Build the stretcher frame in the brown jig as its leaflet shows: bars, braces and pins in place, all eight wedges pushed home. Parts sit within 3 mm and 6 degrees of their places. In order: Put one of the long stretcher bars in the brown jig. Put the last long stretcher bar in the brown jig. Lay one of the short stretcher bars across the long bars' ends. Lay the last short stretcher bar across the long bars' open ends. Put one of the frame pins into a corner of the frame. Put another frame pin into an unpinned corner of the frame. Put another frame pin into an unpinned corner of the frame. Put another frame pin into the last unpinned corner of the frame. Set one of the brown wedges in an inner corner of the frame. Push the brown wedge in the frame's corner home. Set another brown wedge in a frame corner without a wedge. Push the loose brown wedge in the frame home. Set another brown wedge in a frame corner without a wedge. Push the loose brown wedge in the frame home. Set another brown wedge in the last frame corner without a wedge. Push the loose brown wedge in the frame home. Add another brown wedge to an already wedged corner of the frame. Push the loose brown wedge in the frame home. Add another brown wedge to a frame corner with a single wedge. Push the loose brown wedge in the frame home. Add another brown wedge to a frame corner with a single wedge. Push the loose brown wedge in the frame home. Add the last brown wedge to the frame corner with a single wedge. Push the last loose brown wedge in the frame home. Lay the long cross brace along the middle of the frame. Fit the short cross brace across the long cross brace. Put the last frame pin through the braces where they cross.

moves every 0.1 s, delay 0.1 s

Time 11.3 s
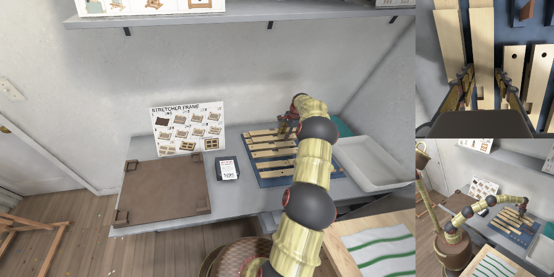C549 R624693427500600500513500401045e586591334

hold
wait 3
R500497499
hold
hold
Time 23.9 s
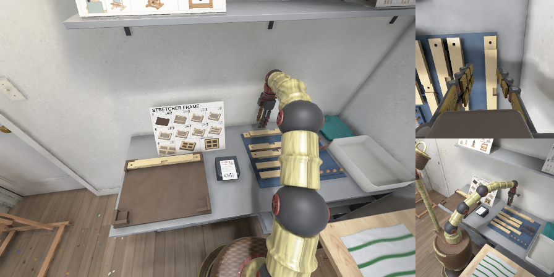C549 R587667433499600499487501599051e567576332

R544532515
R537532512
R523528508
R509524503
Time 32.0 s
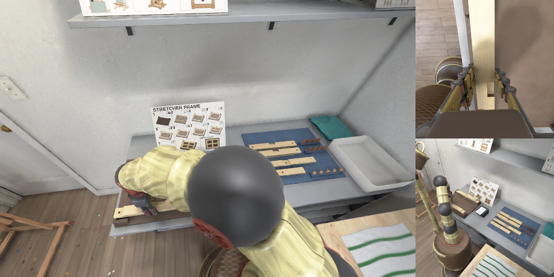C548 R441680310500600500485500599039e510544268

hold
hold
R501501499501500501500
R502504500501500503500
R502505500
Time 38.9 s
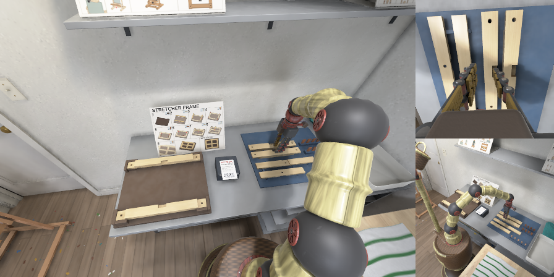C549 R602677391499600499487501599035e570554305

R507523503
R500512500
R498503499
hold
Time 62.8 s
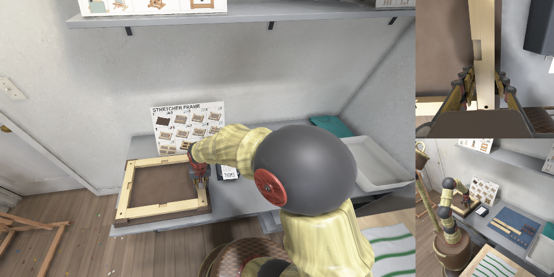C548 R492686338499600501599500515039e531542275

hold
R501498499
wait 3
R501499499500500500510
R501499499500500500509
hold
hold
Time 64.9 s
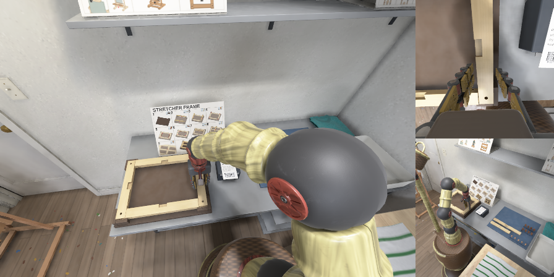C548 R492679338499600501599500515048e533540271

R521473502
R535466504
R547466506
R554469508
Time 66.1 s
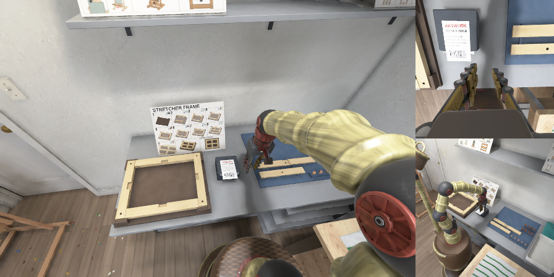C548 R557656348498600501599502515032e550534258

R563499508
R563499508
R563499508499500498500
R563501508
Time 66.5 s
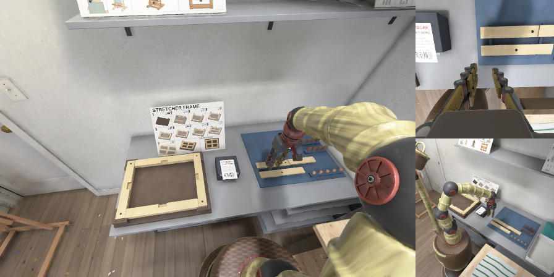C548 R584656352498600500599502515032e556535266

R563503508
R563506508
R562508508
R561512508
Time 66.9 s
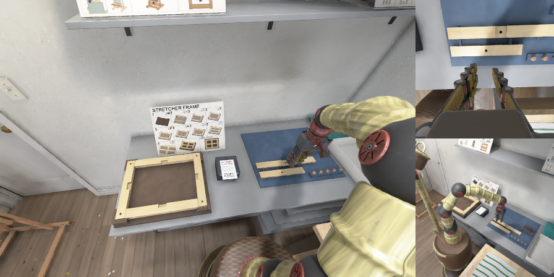C548 R611659356498600500599502515032e567539276

R560517507
R556525507
R552531506
R546534505
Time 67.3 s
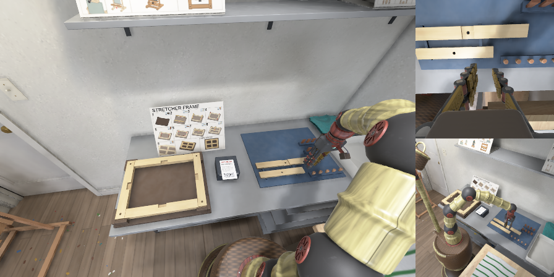C548 R632667359498600500599502515032e577545284

R540534505
R525529503
R510523501
R501512499
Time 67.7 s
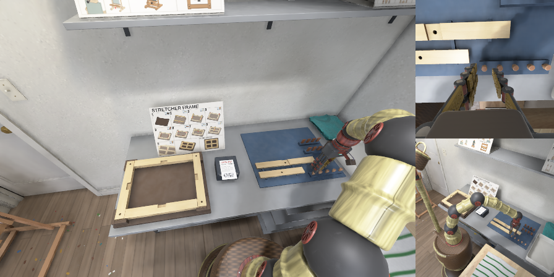C549 R646681360499600500599501515032e589555293

hold
hold
hold
hold
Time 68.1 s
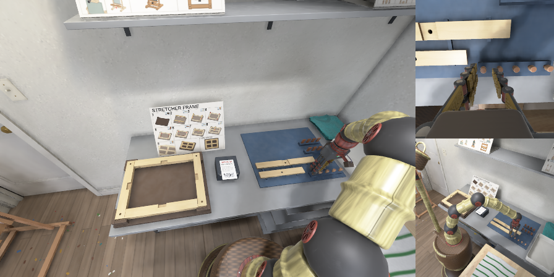C548 R647683360500600500599500515032e591556294

hold
hold
R498498499
hold
hold
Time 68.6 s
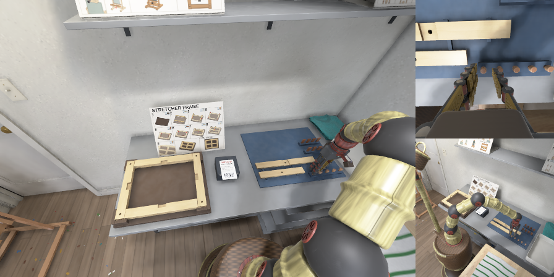C548 R647683360500600500599500515032e590556294

hold
R498504499
R497510498
R497512497
R498508498
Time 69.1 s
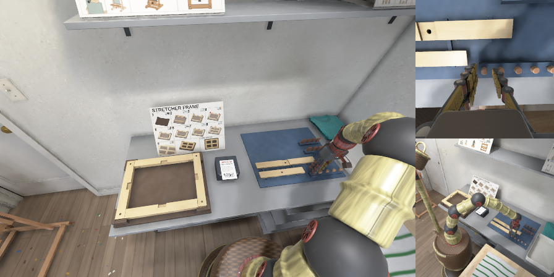C548 R646687360500600500599500515032e591557295

R498503498
hold
R499498499
hold
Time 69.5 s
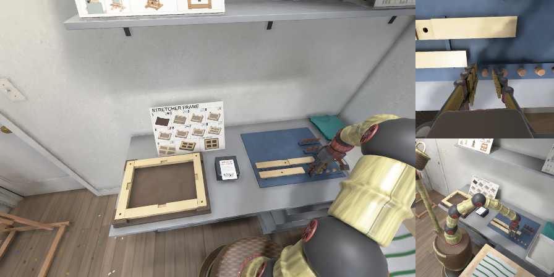C548 R646689360500600500599500515032e591558295

R500498500500501500468
hold
R499498499
hold
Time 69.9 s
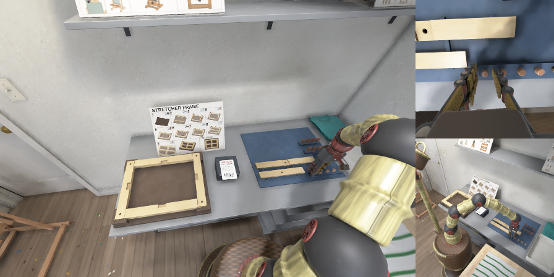C548 R646689360500600500599500514032e591558295

hold
hold
hold
hold
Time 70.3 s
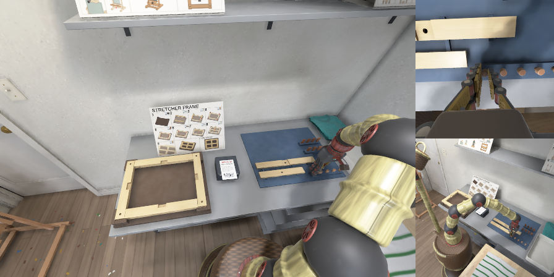C548 R646688360500600500599500514013e591558295

hold
hold
hold
hold
R499485499
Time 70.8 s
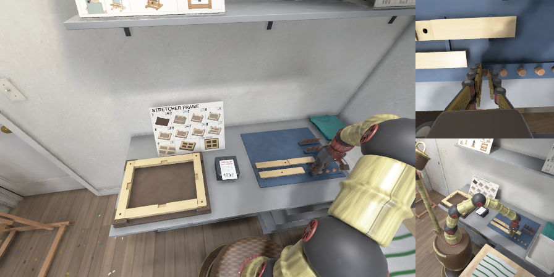C548 R646689360500600500599500514012e591558295

R497471499
R489463501
R478465502
R463467505
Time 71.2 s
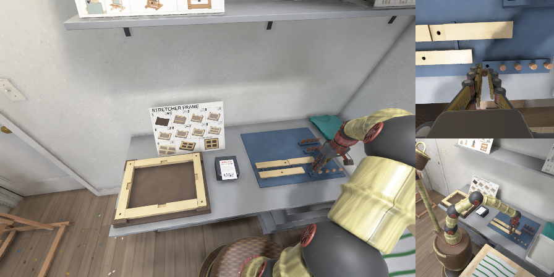C548 R641675360500600500599500514012e585551291

R451468507
R444472508
R441477508
R440483508
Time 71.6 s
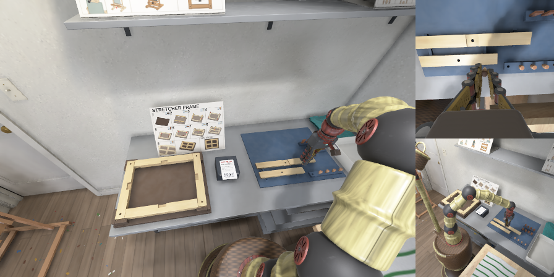C548 R622665364501600500599499514012e575545286

R439488508
R438492508500499501500
R438494508
R438496509
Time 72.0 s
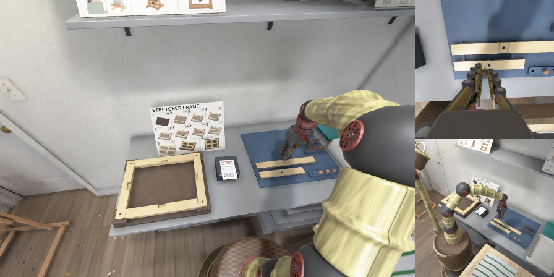C548 R592660368501600500599499515012e561540282

R438498509
R438498509
R437499508
R437499508
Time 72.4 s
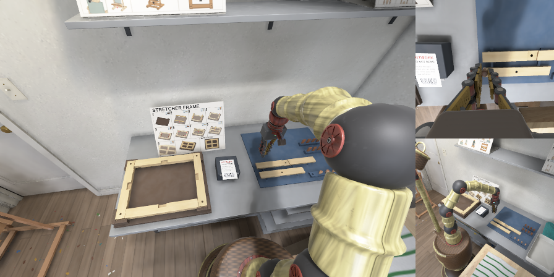C548 R565660372501600500599499515012e553539281

R438499508
R439499509
R439500509
R438501509
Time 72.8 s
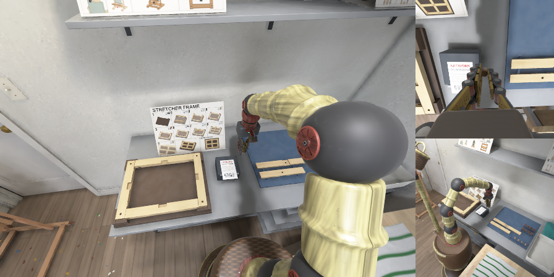C548 R539660376501600500599499515012e545540284

R438502508
R439503509
R439505509
R440508509
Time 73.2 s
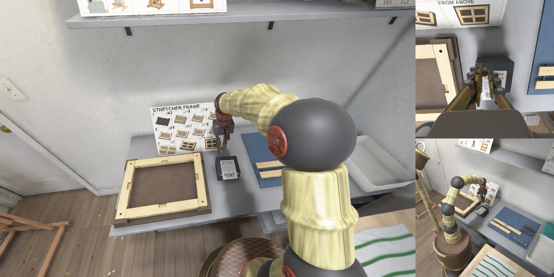C548 R515661379501600500599499515012e539542289

R441510508
R444513507
R451516506501500501500
R470519504
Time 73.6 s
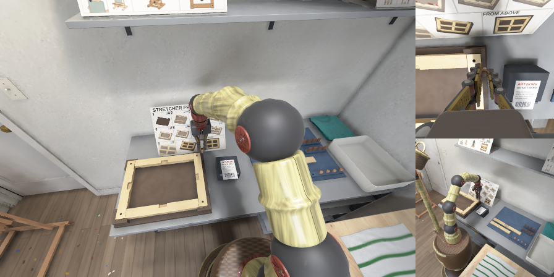C549 R490666382501600499599499515012e528548296

R488519502
R499511500
hold
hold
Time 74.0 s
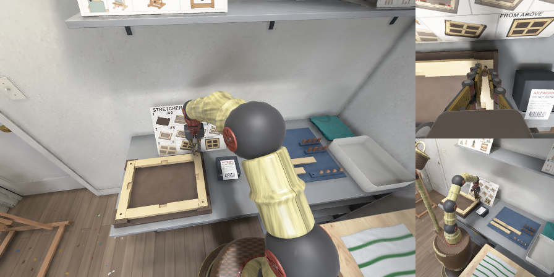C549 R485673383500600500599500515012e523552300

R500499499
hold
hold
R502499499
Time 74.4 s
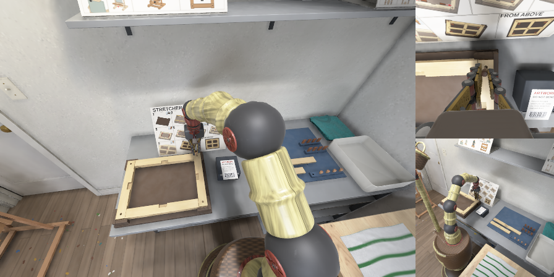C549 R485673383500600500599500515012e523552300

R503499499
hold
hold
hold
R502502499500500501500
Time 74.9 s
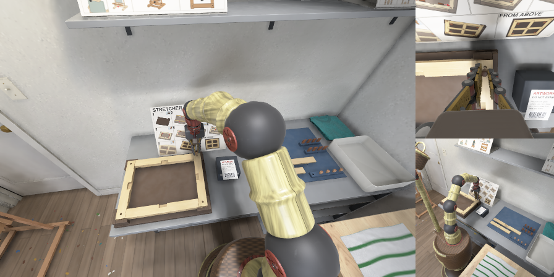C549 R485673383500600500599500515012e523552300

R503505499500500503500
R502506499
R501505500
R500506499
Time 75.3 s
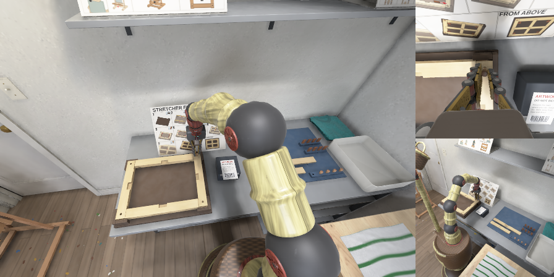C549 R486676383497600500599503515012e524553301

R501507499
R501508499
R501508499
hold
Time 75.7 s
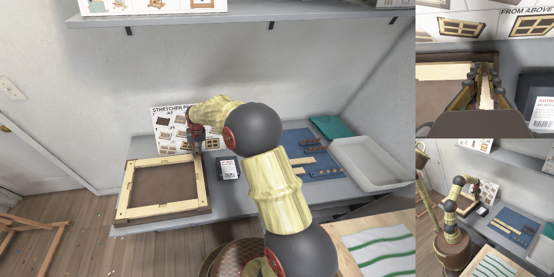C549 R486680383498600500599502515012e523554302

hold
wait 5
R501498498500500500520
hold
R501498499
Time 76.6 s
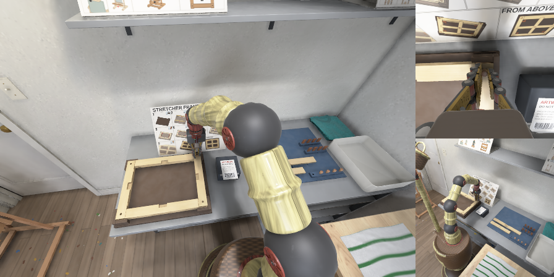C549 R486681383498600500599502515012e523554303

hold
hold
hold
hold
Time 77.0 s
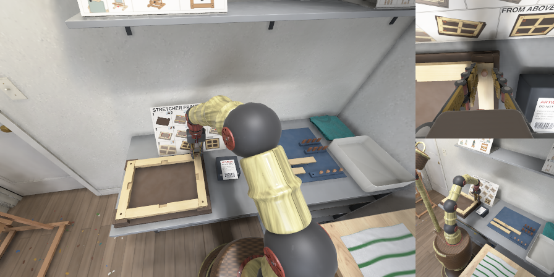C549 R486681383498600500599502515032e523554303

hold
R501490499
R502476499
R511467498
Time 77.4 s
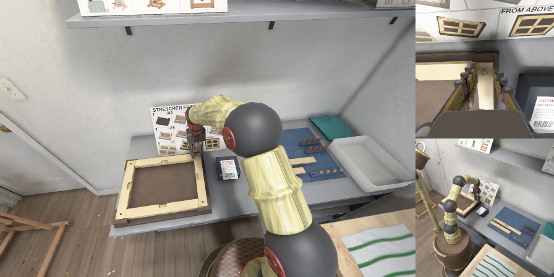C549 R486676383498600500599502515032e524553301

R526466495
R541468494
R553471493
R560475492
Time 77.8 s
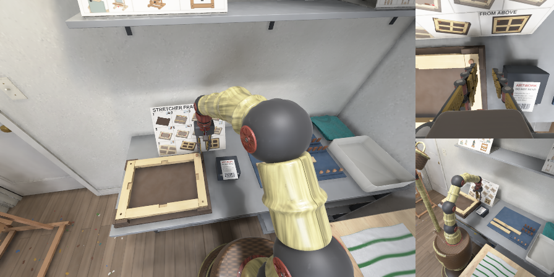C549 R499664382497600500599503515032e530547295

R563480491
R564486491
R566490490
R566493490499501498500
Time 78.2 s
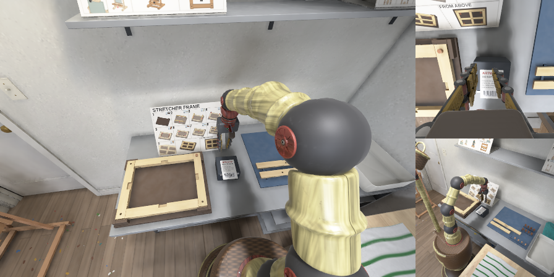C548 R529657378497600500599503515032e543540285

R566495491
R566497491
R567499490
R567499490
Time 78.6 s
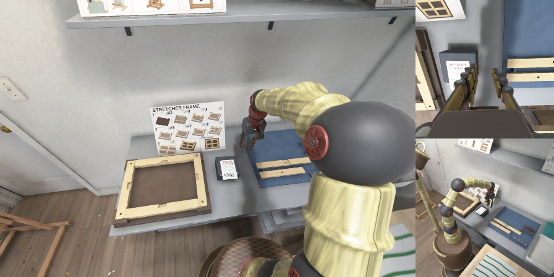C548 R557656374497600500599503514032e552539281

R567499490
R567499490
R566500490
R566500490500500498500
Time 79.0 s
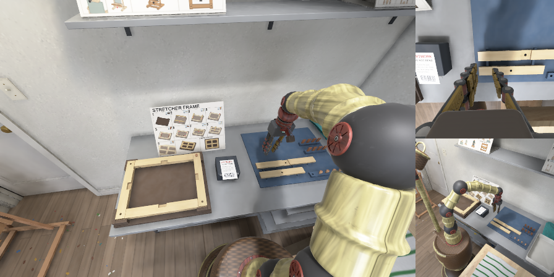C548 R585656370497600500599503514032e560539281

R566501491
R566504491
R566507491
R565510490
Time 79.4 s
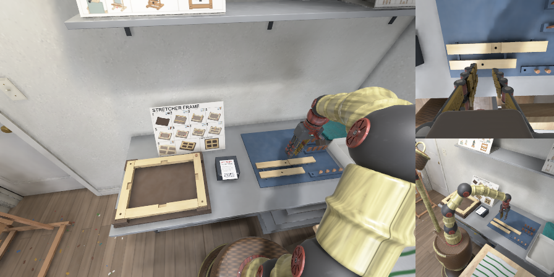C548 R613657367498600500599502514032e570542284

R564514490500501498500
R561521491
R558528492
R554533492
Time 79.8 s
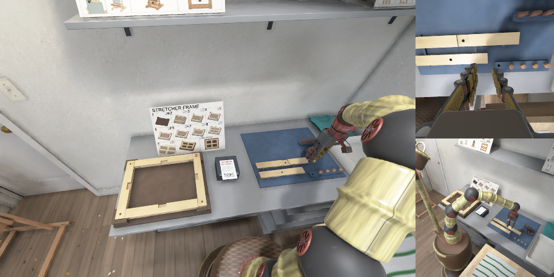C548 R637665364498600500599502513032e580547288

R549535492500500498500
R537532494
R520527496
R506518498
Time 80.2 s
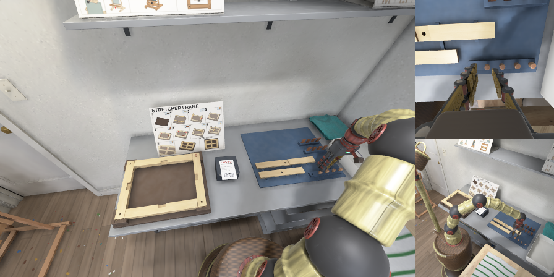C548 R655679361499600500599501513032e593557294

R500508499
hold
hold
hold
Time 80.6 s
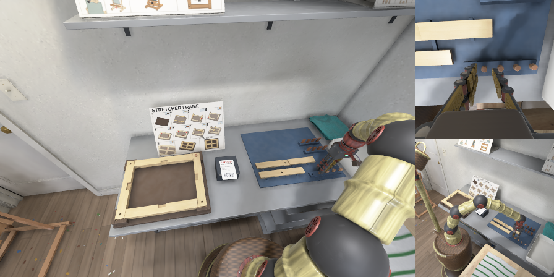C548 R656683361500600500599500513032e595559295

hold
hold
R497499499
hold
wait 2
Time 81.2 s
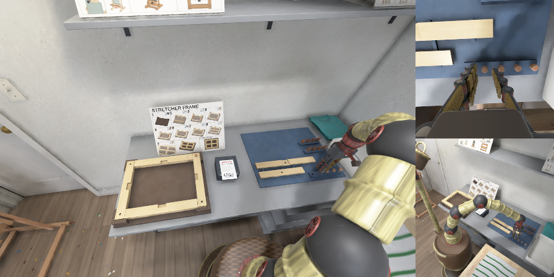C548 R656683361500600500599500513032e595559295

R499504499
R499510500
R499512499
R499508499
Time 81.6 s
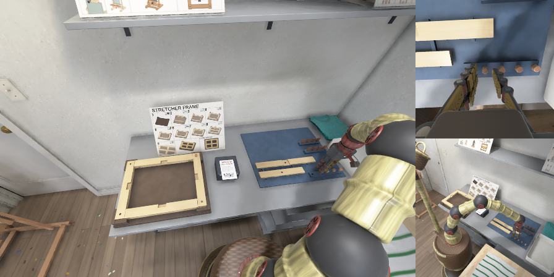C548 R656686361500600500599500513032e596560296

R499503499
hold
hold
hold
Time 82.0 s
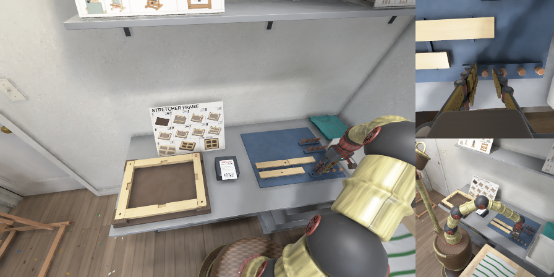C548 R656689361500600500599500513032e597561297

hold
R499498499500500500468
hold
hold
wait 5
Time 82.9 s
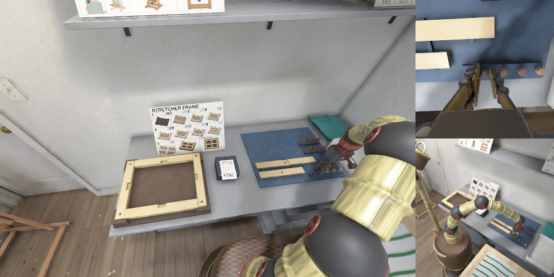C548 R656689361500600500599500513013e597561297

hold
hold
hold
hold
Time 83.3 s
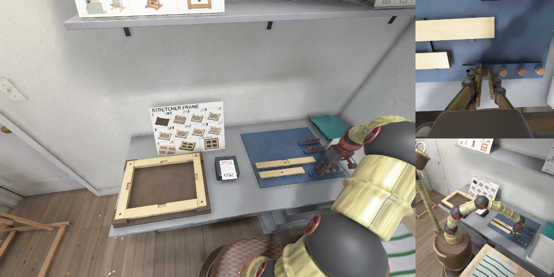C548 R656689361500600500599500513012e597561297

R499484499
R497470499
R489462496
R476465492
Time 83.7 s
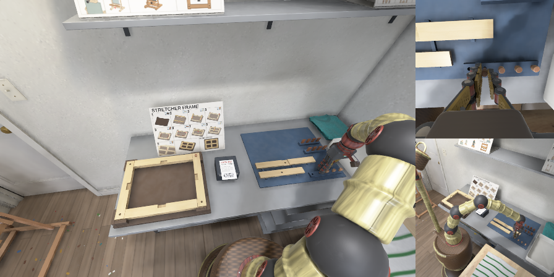C549 R654681361500600500599500513012e592556293

R462466490
R451468487
R444473485
R441478484
